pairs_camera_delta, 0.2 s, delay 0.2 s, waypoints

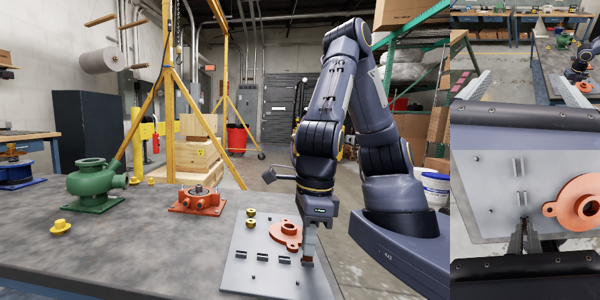R 171 200 436, -2 99 17, 18 -16 97, 7. L 410 -57 50, -95 18 24, 23 -9 97, 110. Base. Camera 1145, 2 -99 -17

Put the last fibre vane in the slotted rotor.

R: position x=-6 y=-39 z=+0 grip=-7 | L: position x=-1 y=+0 z=+0 | base forward=+0 left=+0 turn_left=+0.0
